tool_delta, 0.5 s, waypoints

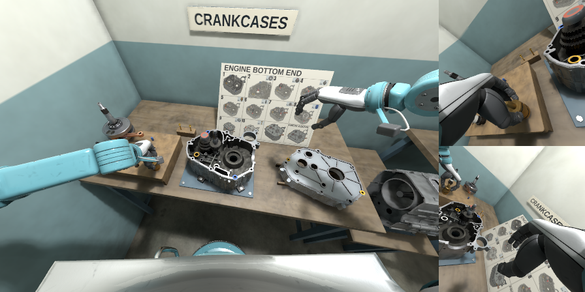R 268 301 339, -19 96 22, -62 -29 73, 48, tips 15 15 125, 21 78 125, 4 78 126. L -253 476 291, 0 100 0, 27 0 -96, 24, tips 15 -25 124, 24 -64 125, 6 -64 125. Base. Camera 603, 0 79 61, 100 0 0

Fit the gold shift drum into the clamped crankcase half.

R500500500500500500499t500500500i500500501m500500500 L509499441500500500485t502476492i498513496m499512495 B500500500
